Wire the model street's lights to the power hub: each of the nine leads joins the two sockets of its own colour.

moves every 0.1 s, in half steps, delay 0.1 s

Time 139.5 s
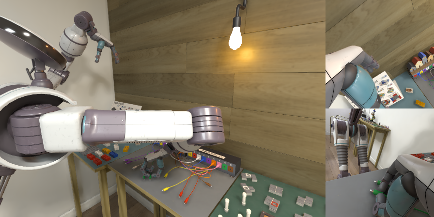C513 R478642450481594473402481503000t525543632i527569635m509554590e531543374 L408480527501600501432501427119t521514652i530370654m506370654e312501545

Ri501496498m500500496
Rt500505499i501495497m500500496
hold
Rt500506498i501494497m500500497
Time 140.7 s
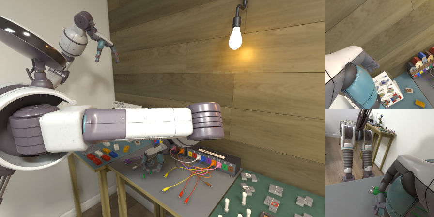C513 R479632453485594470404479483000t525544633i527569636m509555581e530538382 L408480526501600501432501427119t521514652i530370654m506370654e312501545

R516472573497416503500t501510495i502490494m500501498e457484660
R520486580496412501500t501511495i502489494
R521496581497412500500t501512494i502488493
R521502581497412500500t502513494i503487493e431496638
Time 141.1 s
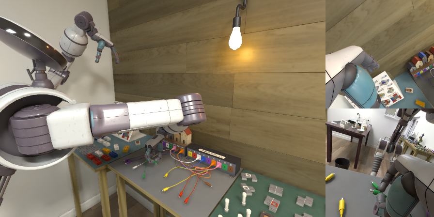C513 R483628466500594465425477438000t525544633i527569636m509556579e523537405 L408480527501600500432501427119t521514652i530370654m506370654e313502545

R521506579496412498500e420468634
R523506577497412497500t502514493i503486492e421462620
R523506577497412497500e427470598
R523512577497412497500
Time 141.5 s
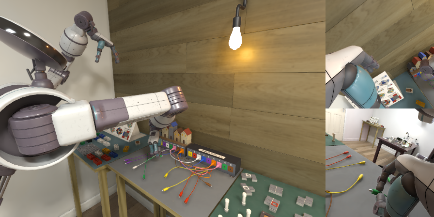C513 R489629482519593470474475407000t525544633i535568636m509556579e509533431 L408480527501600501432501427119t521514652i530370654m506370654e313501545

R525510577499412496500
R526510575500412497500
R526510572500412497500t505515492i494489493m500500499
R524510570499416496500
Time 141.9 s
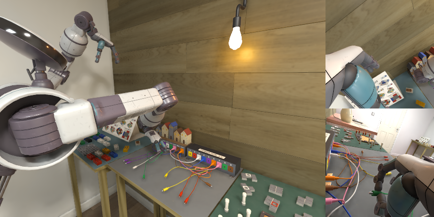C513 R495631498533593485532474409000t523544633i536565635m509556579e498530444 L408480527501600501432501427119t521514652i530370654m506370654e313502545

R522512562499428496500e488480508
R518512552500446497500
R514508536501466499500
R506504519501482499500
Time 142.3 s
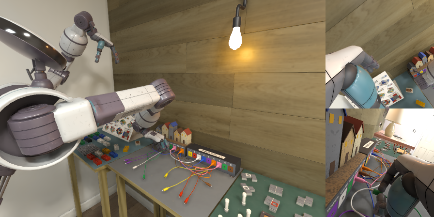C513 R499634511538593500568472432000t524544633i527568636m509556578e495526447 L408480527501600501432501427119t521514652i530370654m506370654e313502545

Rt505514493i502488493
Rt505510495i502492495
Rt503507496i501494496
hold
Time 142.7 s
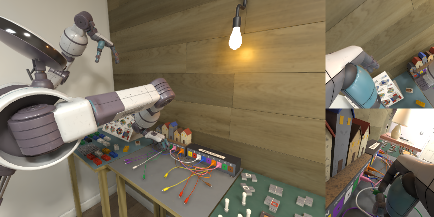C513 R499634512538592502571472436000t527544633i527569636m509556578e494525447 L408480527501600501432501427119t521514652i530370654m506370654e313502545

hold
Ri501494497
hold
hold
R511500509
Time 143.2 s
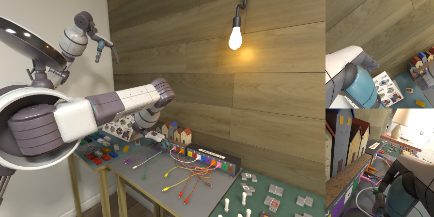C513 R499634512538592502571472435000t527544633i527569636m509556578e494525447 L408480527501600501432501427119t521514652i530370654m506370654e313502545

R521502519
R526502528499498501500
R524502529
R519500521
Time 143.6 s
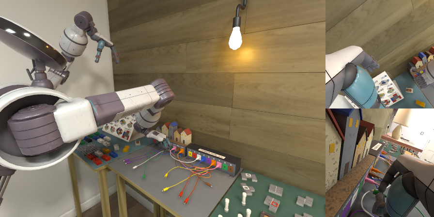C513 R503634515538593502572472436000t527544633i527569636m509556578e494526448 L408480527501600501432501427119t521514652i530370654m506370654e313502545

R511500512500498500500
R507500507
R505500506
R504500504
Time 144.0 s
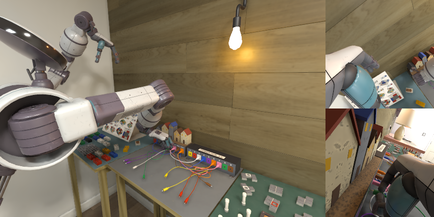C513 R506634519537593502572472437000t527544633i527569636m509556578e493527448 L408480527501600501432501427119t521514652i530370654m506370654e313502545

R503500506
R504500507
R507500507t501508496i501493496
R508500509t501509495i502491495
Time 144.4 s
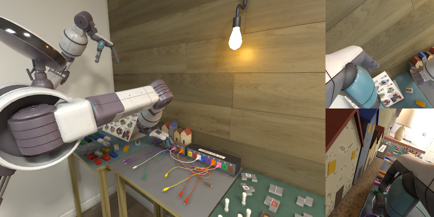C513 R506634519537593502572472437000t526544633i527569636m509556578e493527449 L408480527501600501432501427119t521514652i530370654m506370654e313502545

R510502510t501511495i502490495e506518497
R508502512t502512494i502489494e510524493
R510504510t503513494i503487493e509524495
R511500512t504515493i503486492e503512497
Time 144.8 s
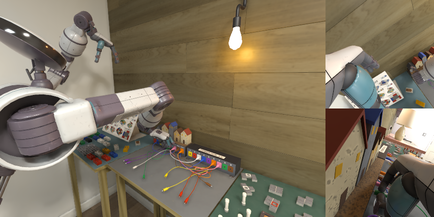C513 R507634520537593502572472437000t524545633i527569636m509556578e494530448 L408480527501600501432501427119t521514652i530370654m506370654e313502545

R511502512
Ri500485491
hold
hold
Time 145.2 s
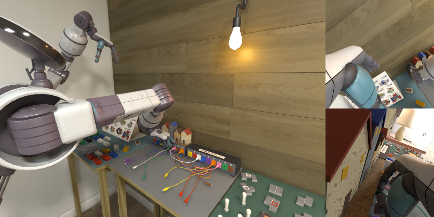C513 R508634521538593502572472437000t524545633i531569637m509556578e494531448 L408480526501600501432501427119t521514652i530370654m506370654e312501545

R508500512t501514493i498485490
R508500512t500511495i497486491
R504500504t502503498i500496498
R499500493t503499500i505500501
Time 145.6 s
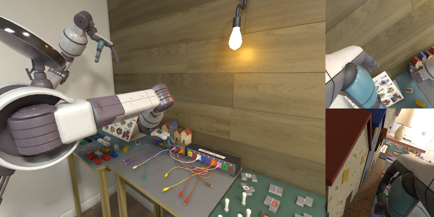C513 R508634522538593502572472436000t522545633i527569637m509556578e494532448 L408480527501600501432501427119t521514652i530370654m506370654e312501545

R499500493i505501501
R500500494t501499500i502502500
R497502494t500499500i501502500
R492502491t500497500i500506500m500499504
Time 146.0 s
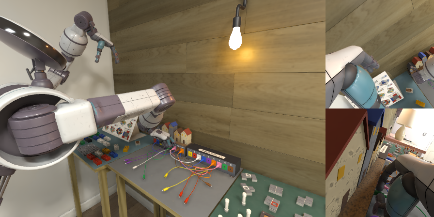C513 R508634521538593502572472437000t526543633i532570637m509556578e495531447 L408480527501600501432501427119t521514652i530370654m506370654e312501545

R486502488t499494500i498509499m500499506
R486500488i497505499m500500507
R492500491t499499500i496501499m500500508
Rt499502500m500500507
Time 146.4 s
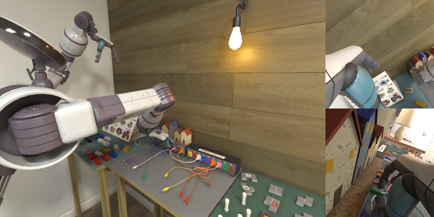C513 R505634518538593502572472437008t525538633i530577636m509555585e495530446 L408480527501600501432501427119t521514652i530370654m506370654e312501545

R500500500i498499499m500499506
Rt500502500i498499499
hold
Ri499500500
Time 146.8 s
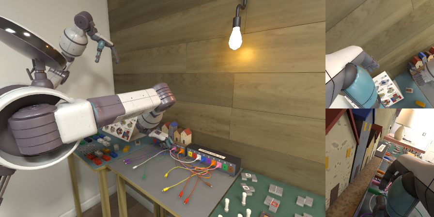C513 R505634518537593502572472437005t524540633i527576635m509554592e495530446 L408480527501600501432501427119t521514652i530370654m506370654e312501545

R497498497t500498500i500502500
R493494493
R488488487i500502500
R480482478
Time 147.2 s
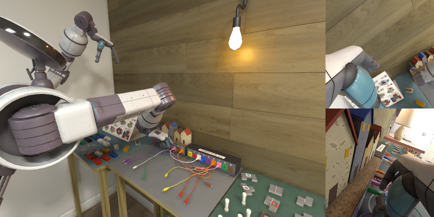C513 R504634517538593502572472437007t524539633i527577635m509554592e496529446 L408480527501600501432501427119t521514652i530370654m506370654e312501545

R468482472501514501500m500500501
R457486466503540503500
R455494466504562504500
R457500469505576506500e490530512
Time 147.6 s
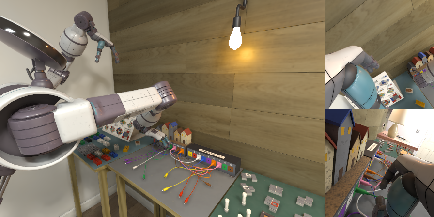C513 R498630512537593499565474428007t524538633i526578635m509554593e497529445 L408480527501600501432501427119t521514652i530370654m506370654e312501545

R460502472507584504500e485520516
R461498473506586503500e493524510
R461500473506586503500e509534492
R463502472507586502500e524536475
